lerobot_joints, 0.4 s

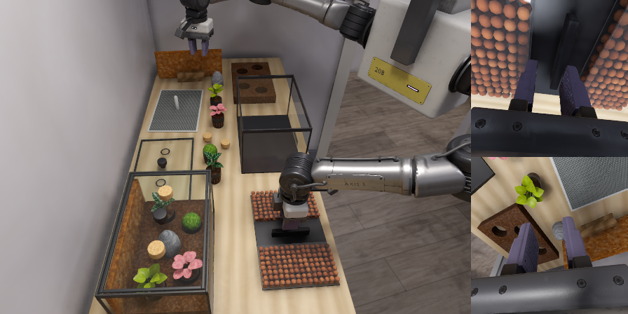R joints 111 65 -103 85 98 -96 -23, 530 -481 247, 0 0 -100, 68 -74 0, 32. L joints 93 25 -110 78 97 -72 23, 610 142 57, 0 0 -100, 48 88 0, 30. Torso joints 241. Base. Camera 976 468 739, -38 -61 -70, -85 53 0
{"right_j1.pos": 110.8, "right_j2.pos": 65.1, "right_j3.pos": -103.2, "right_j4.pos": 85.3, "right_j5.pos": 98.4, "right_j6.pos": -96.5, "right_j7.pos": -22.9, "right_grip.pos": 34, "left_j1.pos": 92.9, "left_j2.pos": 25.1, "left_j3.pos": -110.1, "left_j4.pos": 78.1, "left_j5.pos": 96.9, "left_j6.pos": -72.0, "left_j7.pos": 23.0, "left_grip.pos": 32, "t1.pos": 241.3, "forward.pos": 0.0, "left.pos": 0.0, "turn_left.pos": 0.0}

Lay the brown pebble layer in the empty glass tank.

{"right_j1.pos": 110.9, "right_j2.pos": 65.0, "right_j3.pos": -103.2, "right_j4.pos": 85.1, "right_j5.pos": 98.4, "right_j6.pos": -96.6, "right_j7.pos": -23.0, "right_grip.pos": 34, "left_j1.pos": 93.2, "left_j2.pos": 23.3, "left_j3.pos": -111.0, "left_j4.pos": 74.0, "left_j5.pos": 98.8, "left_j6.pos": -71.8, "left_j7.pos": 20.4, "left_grip.pos": 32, "t1.pos": 240.3, "forward.pos": 0.0, "left.pos": 0.1, "turn_left.pos": 0.0}
